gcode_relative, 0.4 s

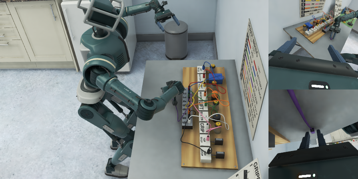R 373 -14 22, -34 66 -67, -89 -45 1, 25. L 391 377 225, 53 -76 -39, -82 -57 1, 110. Base. Camera 474 -1378 1293, -16 72 -67, 99 12 -11

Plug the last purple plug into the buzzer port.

T1 G91 G1 X-0.2 Y0.2 Z-2.6
